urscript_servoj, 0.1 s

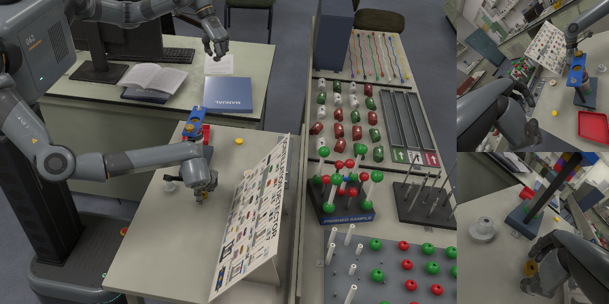R joints 36 23 -37 67 72 -66 -63, 588 -79 17, 0 0 -100, 7 100 0, 43, tips 17 17 123, 26 76 125, 6 77 125, -13 40 66. L joints 17 59 -1 118 74 -80 -6, 546 292 312, 0 0 -100, -77 64 -1, 11, tips 17 -27 107, 26 -65 109, 6 -44 75, -13 -40 66. Torso joints 752. Base. Camera 814 -923 958, -13 74 -66, 98 18 2
servoj([0.6327, 0.3967, -0.6412, 1.1704, 1.2602, -1.1559, -1.1080]) # right
rq_move(141) # right
set_thumb([0.017, 0.017, 0.123]) # right
set_index([0.026, 0.076, 0.125]) # right
set_middle([0.006, 0.077, 0.125]) # right
set_ring([-0.013, 0.040, 0.066]) # right
servoj([0.2933, 1.0358, -0.0223, 2.0587, 1.2997, -1.3931, -0.1128]) # left
rq_move(226) # left
set_thumb([0.017, -0.027, 0.107]) # left
set_index([0.026, -0.065, 0.109]) # left
set_middle([0.006, -0.044, 0.075]) # left
set_ring([-0.013, -0.040, 0.066]) # left
set_torso([0.752])
set_base([0.000, 0.000, 0.0000])

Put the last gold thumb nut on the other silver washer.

servoj([0.6328, 0.3964, -0.6414, 1.1693, 1.2601, -1.1554, -1.1083]) # right
rq_move(150) # right
set_thumb([0.017, 0.020, 0.123]) # right
set_index([0.026, 0.073, 0.125]) # right
set_middle([0.006, 0.074, 0.125]) # right
rq_move(224) # left
set_thumb([0.017, -0.026, 0.107]) # left
set_index([0.025, -0.065, 0.109]) # left
set_middle([0.006, -0.044, 0.074]) # left
set_base([0.000, 0.000, -0.0005])
